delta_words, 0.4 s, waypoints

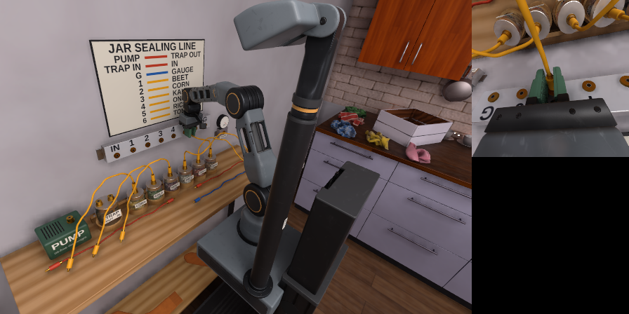R -167 510 996, -8 99 7, -65 0 -76, 14. Base. Camera 757, 5 53 85, 99 -10 0

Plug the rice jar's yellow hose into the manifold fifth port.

R left 5 down 1 away 4 tipaway 0 close 13 B500500500
